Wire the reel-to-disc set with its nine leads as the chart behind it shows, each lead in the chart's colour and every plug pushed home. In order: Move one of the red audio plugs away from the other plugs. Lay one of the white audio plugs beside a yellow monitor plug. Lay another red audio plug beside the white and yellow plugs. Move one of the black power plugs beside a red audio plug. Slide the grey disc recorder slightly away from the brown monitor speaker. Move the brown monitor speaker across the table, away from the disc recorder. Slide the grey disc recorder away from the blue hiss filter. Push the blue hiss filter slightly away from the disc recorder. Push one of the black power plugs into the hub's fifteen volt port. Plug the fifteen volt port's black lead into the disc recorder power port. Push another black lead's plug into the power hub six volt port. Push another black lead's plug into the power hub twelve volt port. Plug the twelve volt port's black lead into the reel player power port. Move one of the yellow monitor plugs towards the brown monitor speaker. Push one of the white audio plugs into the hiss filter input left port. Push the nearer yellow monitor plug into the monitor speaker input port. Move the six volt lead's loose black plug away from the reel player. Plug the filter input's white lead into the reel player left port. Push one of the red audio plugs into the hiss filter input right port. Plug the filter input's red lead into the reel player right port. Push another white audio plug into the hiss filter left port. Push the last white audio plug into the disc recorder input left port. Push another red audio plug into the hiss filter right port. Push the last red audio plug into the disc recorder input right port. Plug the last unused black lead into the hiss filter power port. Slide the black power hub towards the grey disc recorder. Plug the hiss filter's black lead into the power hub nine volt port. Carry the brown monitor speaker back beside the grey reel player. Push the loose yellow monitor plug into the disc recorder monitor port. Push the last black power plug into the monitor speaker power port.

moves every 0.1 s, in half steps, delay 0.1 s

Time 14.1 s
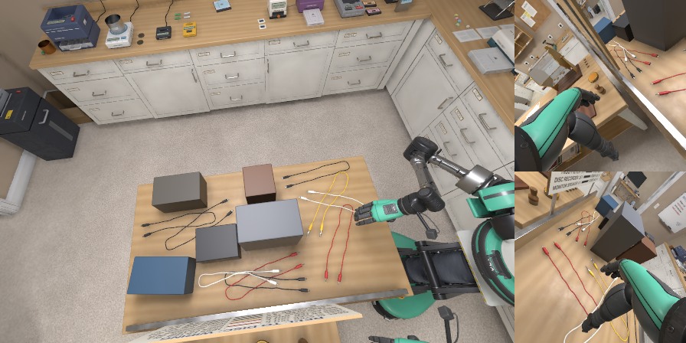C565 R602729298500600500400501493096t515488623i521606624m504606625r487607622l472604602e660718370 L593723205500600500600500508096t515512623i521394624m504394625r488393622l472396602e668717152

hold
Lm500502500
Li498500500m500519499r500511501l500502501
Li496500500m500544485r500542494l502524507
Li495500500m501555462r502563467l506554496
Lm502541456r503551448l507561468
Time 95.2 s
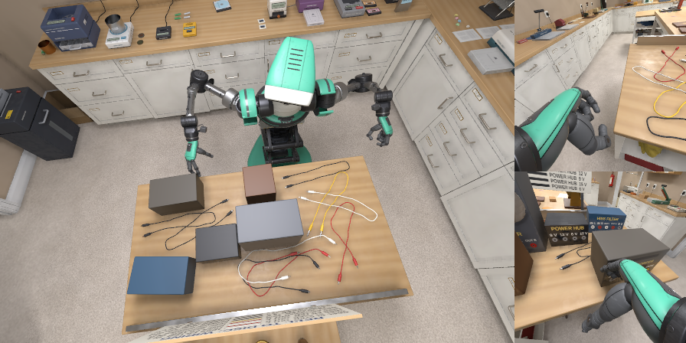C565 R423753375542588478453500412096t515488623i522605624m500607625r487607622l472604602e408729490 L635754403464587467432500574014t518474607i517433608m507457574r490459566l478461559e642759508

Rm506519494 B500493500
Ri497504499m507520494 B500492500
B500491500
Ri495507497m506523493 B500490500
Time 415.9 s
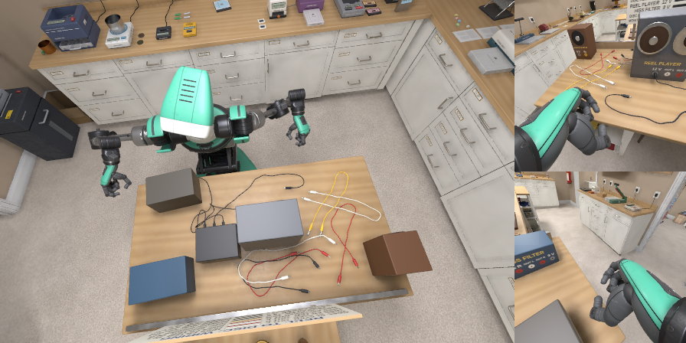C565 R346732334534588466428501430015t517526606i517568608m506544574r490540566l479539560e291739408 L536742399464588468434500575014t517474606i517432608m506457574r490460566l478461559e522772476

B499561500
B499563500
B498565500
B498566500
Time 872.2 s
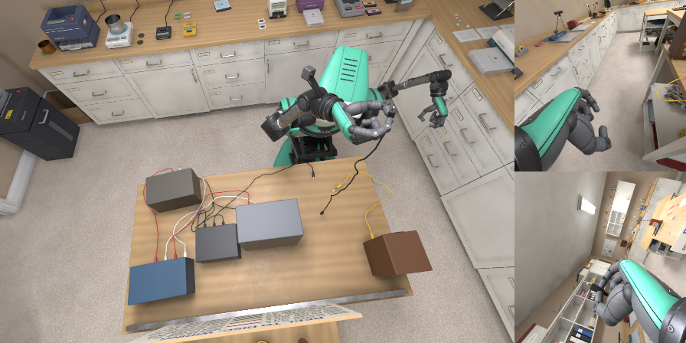C565 R565597320585454476474501403001t518535606i518556608m507546561r490543555l478543550e509695388 L697744421464588469434500575017t517476607i517431608m506457574r490460566l479461560e680770503

R497462514500498496500
R498428525499494492500i502489493m500500501r500500501l500499500
R502430530499494492500t502513493i503488492
R504456520499498494500t502515491i503485490
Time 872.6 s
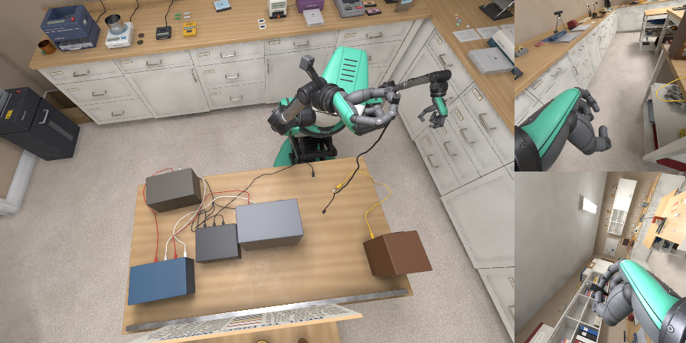C565 R565586324584450479477502403001t518535606i519556608m507546562r490543556l478542551e521686395 L697744421464588469434500575017t517476607i517431608m506457574r490460566l479461560e680770502

R502480505t502517490i503484489e562462556
R502494499e539478535
Rt501512493i502488492r500500499e515492513
Rt501511494i502489493
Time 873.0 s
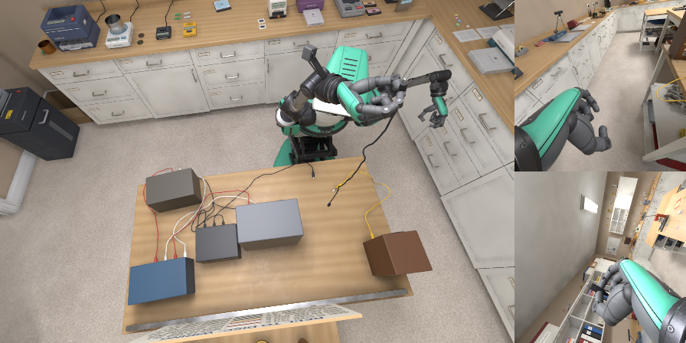C565 R565584325583449479477502403001t518535606i519556608m507546562r490543556l478542550e529681402 L697744421464588469434500575017t517476607i517431608m506457574r490460566l479461560e680770503

hold
Ri497488492
Rt504512493i495490493
hold
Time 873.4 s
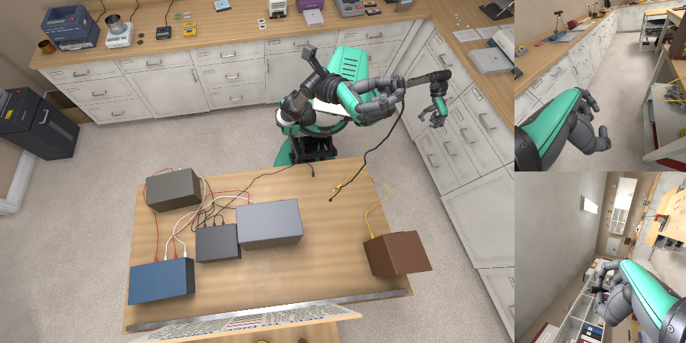C565 R565583325583449479477502403001t517535606i520556608m507546562r490543555l478542550e529681403 L697744421464588469434500575017t517476607i517431608m506457574r490460566l479461560e680770503

hold
Ri502489494
R501500502500498500500
hold
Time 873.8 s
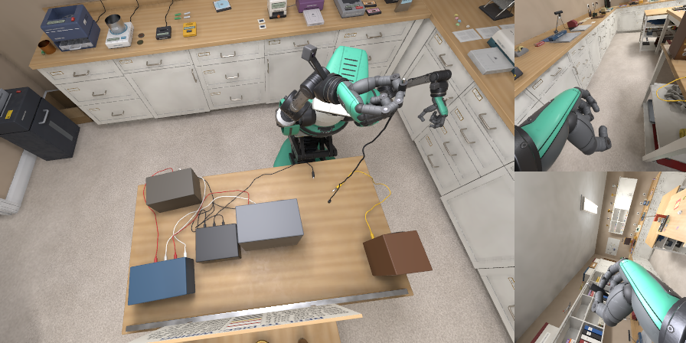C565 R565583325583449479477502403001t518535606i519556608m507546562r490543555l478542550e529681403 L697744421464588469434500575017t517476607i517431608m506457574r490460566l479461560e680770503

R498500501
hold
hold
hold
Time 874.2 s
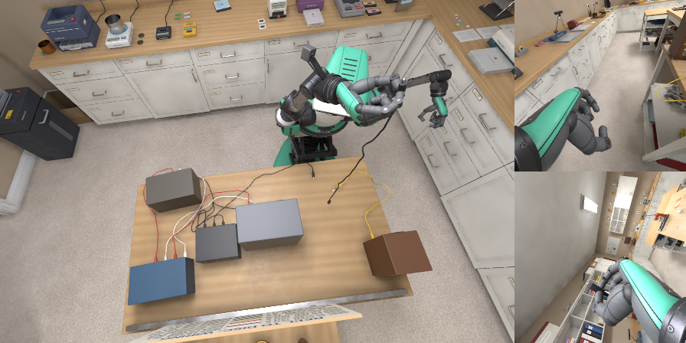C565 R565584325583449480478502403001t519535606i519556608m507546562r490543555l478542550e529681403 L697744421464588469434500575017t517476607i517431608m506457574r490460566l479461560e680770503

hold
hold
hold
hold
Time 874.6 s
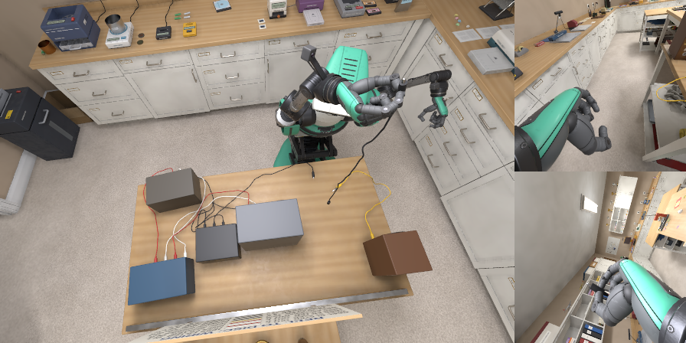C565 R565584325583449480478502403001t519535606i519556608m507546562r490543555l478542550e529681403 L697744421464588469434500575017t517476607i517431608m506457574r490460566l479461560e680770503

hold
hold
hold
hold
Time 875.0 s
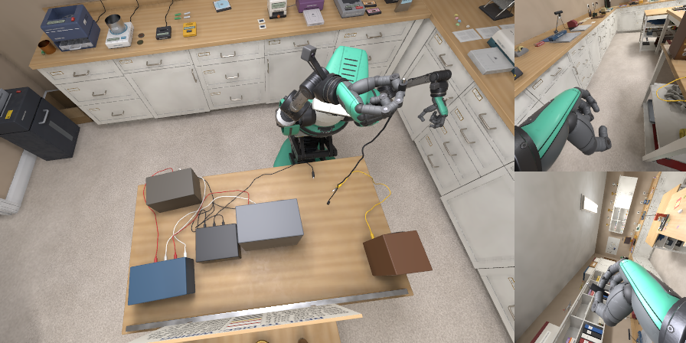C565 R565584325583449480478502403001t519535606i519556608m507546562r490543555l478542550e529681403 L697744421464588469434500575017t517476607i517431608m506457574r490460566l479461560e680770503

hold
hold
hold
hold
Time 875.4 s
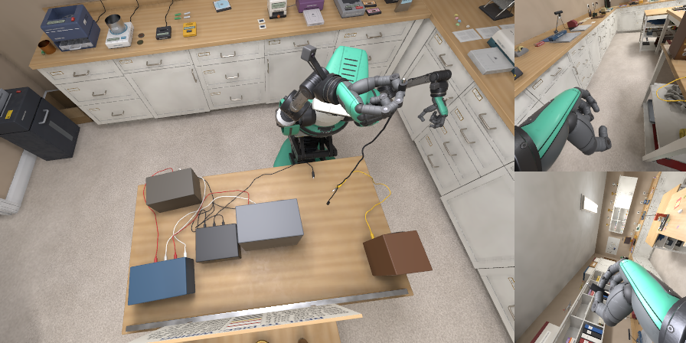C565 R565584325583449480478502403001t519535606i519556608m507546562r490543555l478542550e529681403 L697744421464588469434500575017t517476607i517431608m506457574r490460566l479461560e680770503

hold
hold
hold
hold
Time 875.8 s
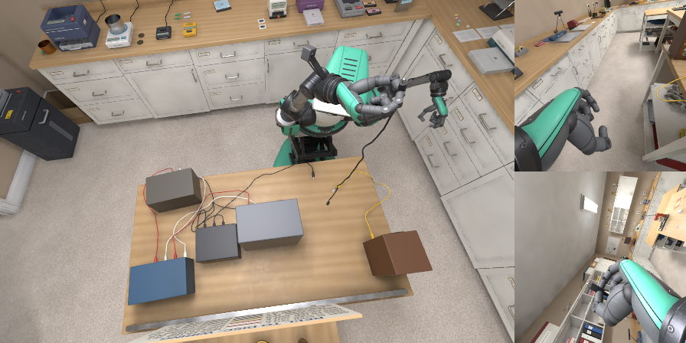C565 R565584325583449480478502403001t519535606i519556608m507546562r490543555l478542550e529681403 L697744421464588469434500575017t517476607i517431608m506457574r490460566l479461560e680770503

hold
R510496507e484510483
R522498516500498500500e469518470
R540502526499494503500e468522466
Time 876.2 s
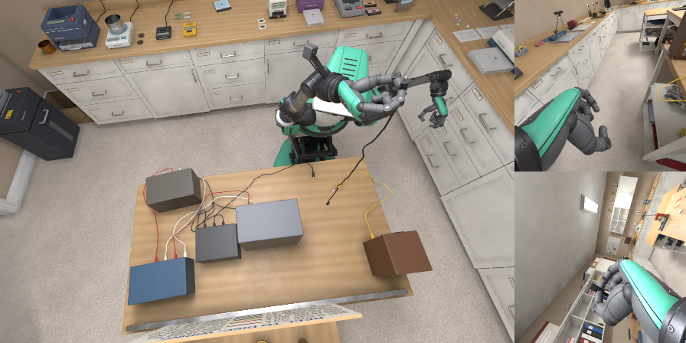C565 R567583326584449480478502403001t519535606i519556608m507546562r490543555l478542550e528682402 L697744422464588469434500575017t517476607i517431608m506457574r490460566l479461560e680770503

R555508535499492503500e475520472
R564506542500492504500e486512482
R569510542500492504500e497508488
R568506546500490504500e505502496
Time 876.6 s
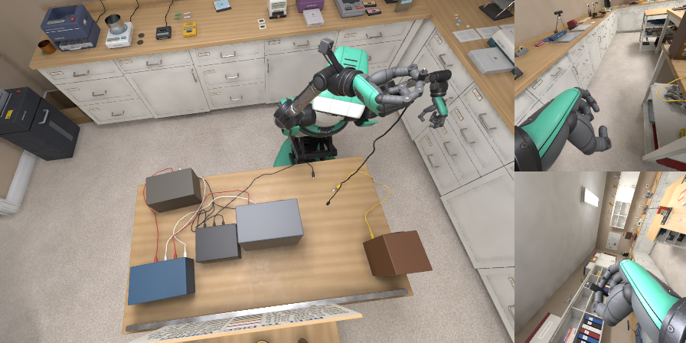C565 R578585333586451484482502402001t519535606i519556608m507546562r490543555l478542550e523686396 L697744421464588469434500575017t517476607i517431608m506457574r490460566l479461560e680770503

R567510543500492504500
R567506543500492504500
R569508542500490504500
R569508544500490504500
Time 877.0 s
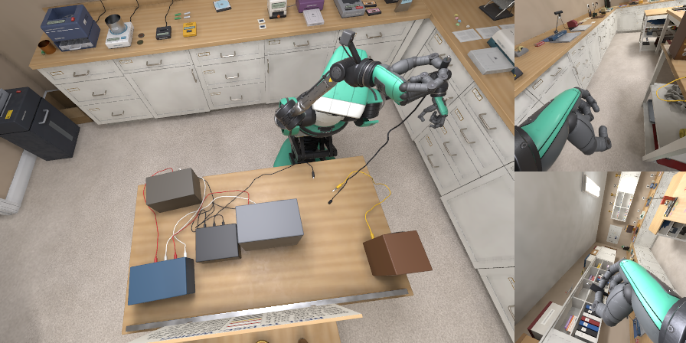C565 R593587342588453489488501401001t519535606i519556608m507546562r490543555l478542550e524686395 L697744421464588469434500575017t517476607i517431608m506457574r490460566l479461560e680770503

R569508542500492504500
R569508542500492504500
R567508543500492504500t500512494i502489492
R567508543499492503500
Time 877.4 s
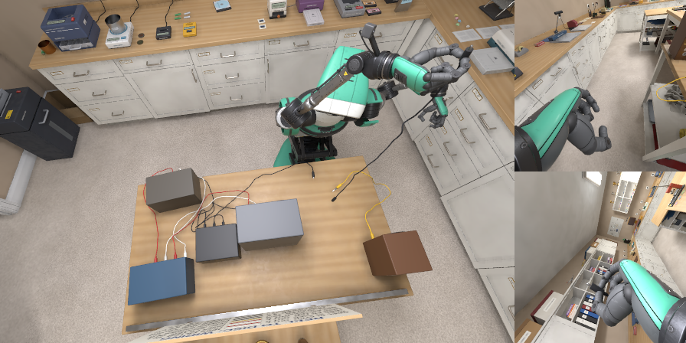C565 R607589351590456495495501400001t519535606i519556608m507546562r490543555l478542550e529685396 L697744421464588469434500575017t517476607i517431608m506457574r490460566l479461560e680770503

R567508543499490503500e526492515
R566508541500492504500e527490521
R563508540500492504500e526488526
R551506532499494503500t505512493e521490523
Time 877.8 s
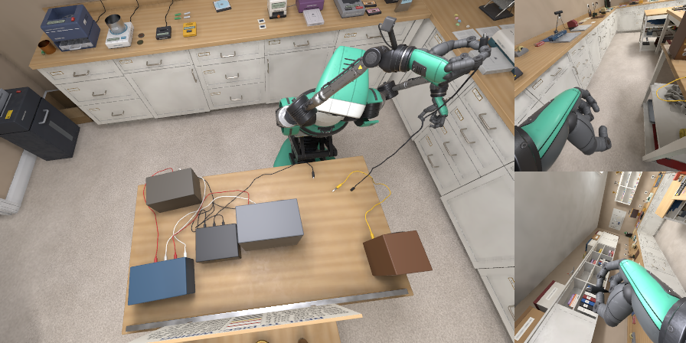C565 R621591360591458500501500400000t516535606i524555607m507546562r490543555l478542550e535684400 L697744421464588469434500575017t517476607i517431608m506457574r490460566l479461560e680770503

R531504521499496503500e512492519
R513502510
hold
hold
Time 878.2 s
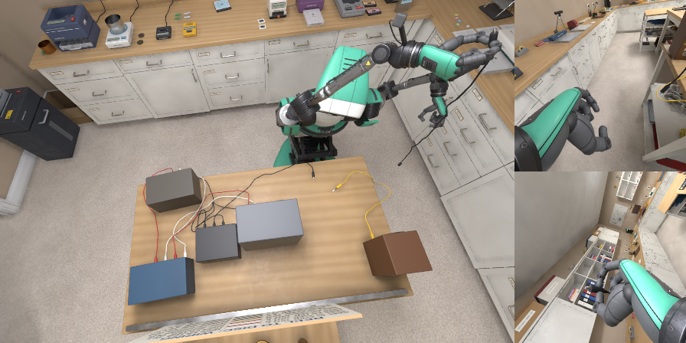C565 R627592364591460503503500400001t517535606i524555607m507546562r490543555l478542550e539682404 L697744421464588469434500575017t517476607i517431608m506457574r490460566l479461560e680770503

hold
hold
Rt505513493i497488493
hold
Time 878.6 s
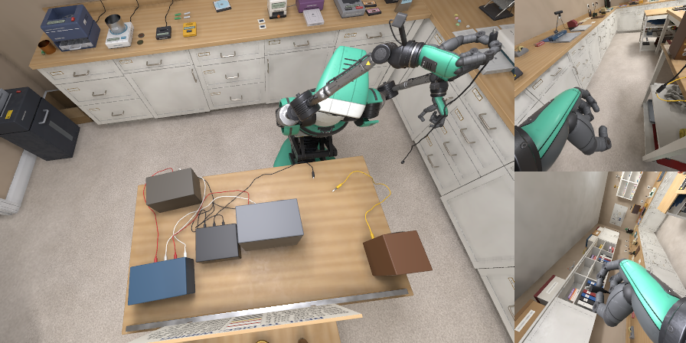C565 R627592364592460503503500400001t517535606i524555607m507546562r490543555l478542550e539682403 L697744421464588469434500575017t517476607i517431608m506457574r490460566l479461560e680770503

R497500499
Ri501490494
hold
hold
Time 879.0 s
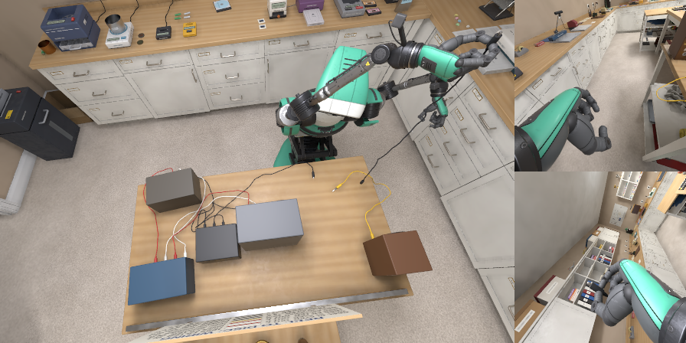C565 R627592364592460503503500400001t520535606i518556608m507546562r490543555l478542550e538682403 L697744421464588469434500575017t517476607i517431608m506457574r490460566l479461560e680770503

hold
hold
hold
hold
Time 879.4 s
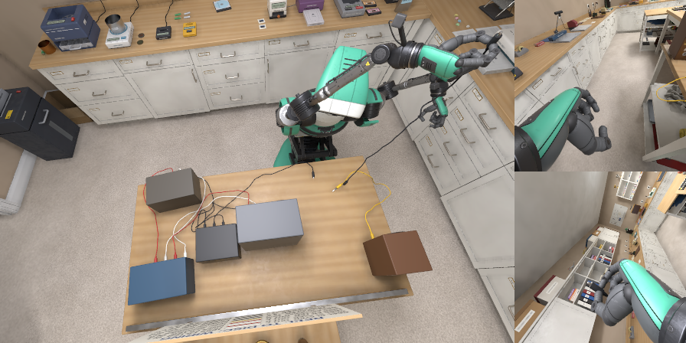C565 R627592364592460503503500400001t520535606i518556608m507546562r490543555l478542550e538682403 L697744421464588469434500575017t517476607i517431608m506457574r490460566l479461560e680770503

hold
hold
hold
Rt501512494
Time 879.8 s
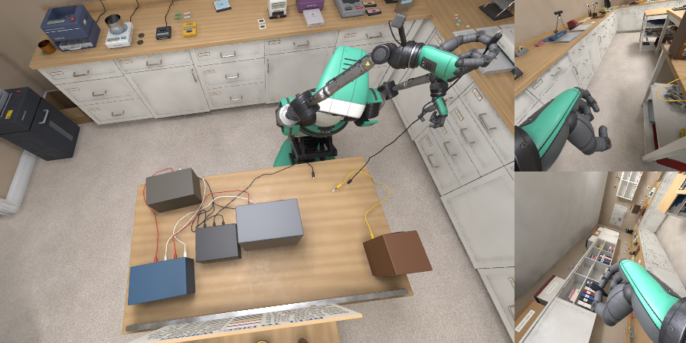C565 R627592364592460503503500400001t520535606i518556608m507546562r490543555l478542550e538682403 L697744421464588469434500575017t517476607i517431608m506457574r490460566l479461560e680770503

B500499500
B500495500
B500487500
B500479500
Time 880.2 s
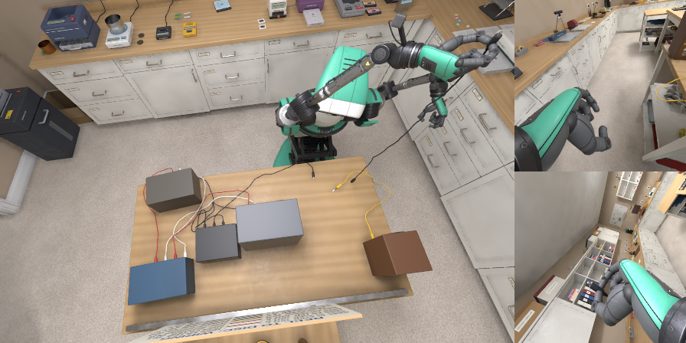C565 R627592364592460503503500400001t520535606i519556608m507546562r490543555l478542550e537682403 L697744421464588469434500575017t517476607i517431608m506457574r490460566l479461560e680770502

B501471500
B501464500
B501457500
B500452500
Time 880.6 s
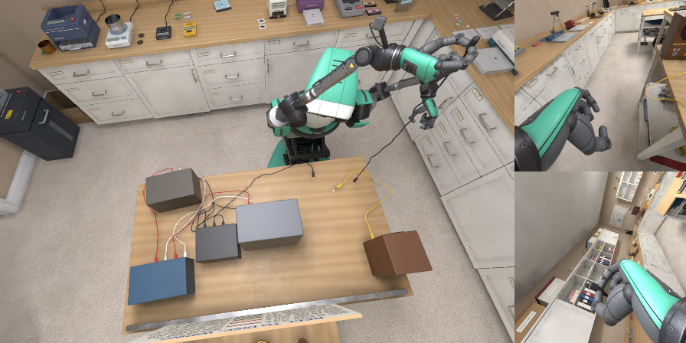C565 R611592362592460503503500400001t520535606i519556608m507546562r490543555l478542550e522682401 L681744419464588469434500575017t517476607i517431608m506457574r490460566l479461560e664770500

B501446500
B501440499
B501435499
B501432500
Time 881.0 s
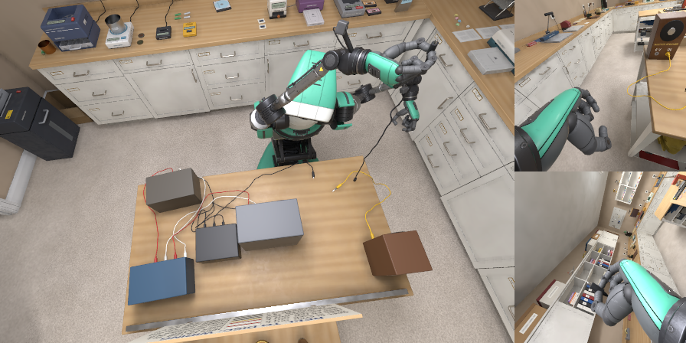C565 R590592359592460503503500400001t520535606i519556608m507546562r490543555l478542550e504682399 L660744417464588469434500575017t517476607i517431608m506457574r490460566l479461560e646770498

B501430500
B501428500
B501426500
B501426500
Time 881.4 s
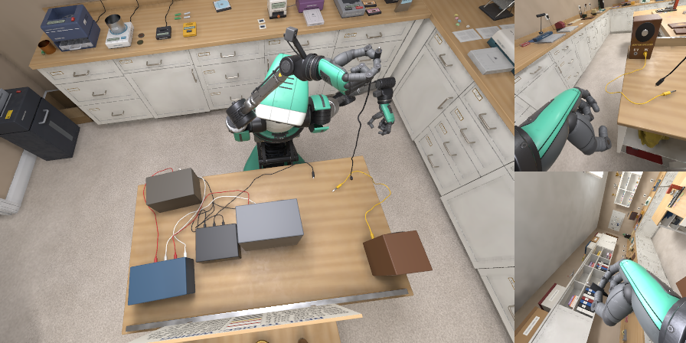C565 R560592356592460503503500400001t520535606i519556608m507546562r490543555l478542550e475682395 L631744413464588469434500575017t517476607i517431608m506457574r490460566l479461560e617770495

Rt500512494i502489493 B501427499
B501429499
B501431500
B501434500
